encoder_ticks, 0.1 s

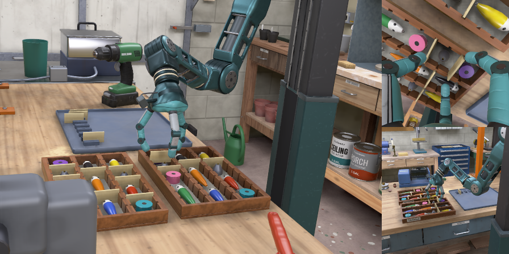R joints -38 21 96 41 -91 126, 382 349 68, 0 13 -99, 22 -97 -13, 76, tips 0 -46 153, 41 23 153, -40 23 153. Torso joints 770. Base. Camera 538 1486 490, -18 -94 -30, -98 16 8
1612,2290,3144,2513,1012,3479,76,0,-46,153,41,23,153,-40,23,153,770,0,0,2048

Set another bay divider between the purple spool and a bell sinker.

1595,2261,3200,2506,999,3509,76,0,-46,153,41,24,153,-41,23,153,770,0,0,2048
